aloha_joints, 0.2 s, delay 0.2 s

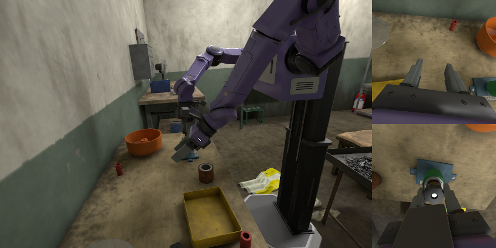R joints 99 -9 57 63 94 77 -164, 517 83 918, 0 -1 -100, 42 -91 0, 43. L joints 139 40 -1 120 -12 30 133, 547 333 947, 72 -6 -69, -9 -100 0, 50. Torso joints 811. Camera 494 865 1246, 3 -94 -34, -100 -1 -7
[2.422, 0.700, -0.012, 2.088, -0.210, 0.520, 2.320, 0.54, 1.728, -0.148, 1.002, 1.092, 1.635, 1.352, -2.863, 0.45, 0.811]

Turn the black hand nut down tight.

[2.421, 0.699, -0.011, 2.087, -0.210, 0.520, 2.320, 0.54, 1.732, -0.153, 0.990, 1.084, 1.655, 1.347, -2.421, 0.35, 0.811]
